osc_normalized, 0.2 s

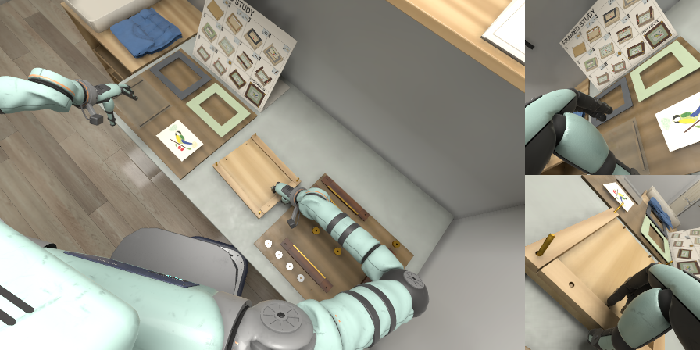R 389 -222 27, 1 2 -100, 57 82 2, 21, tips 13 17 105, 12 64 106, 5 37 62. L 447 285 244, 0 -1 -100, -99 17 0, 81, tips 13 10 103, 18 -89 104, 3 -89 105. Base. Camera 126 -157 871, 36 1 -93, 25 -96 8

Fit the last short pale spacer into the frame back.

[0.001, -0.002, 0.147, 0.000, 0.000, 0.000, 0.48, 0.000, 0.000, 0.000, 0.001, -0.012, -0.004, 0.000, 0.000, 0.000, 0.000, 0.000, 0.000, 0.000, 0.000, 0.000, -1.00, 0.000, 0.000, 0.000, 0.000, 0.000, 0.000, 0.000, 0.000, 0.000, 0.000, 0.000, 0.000]
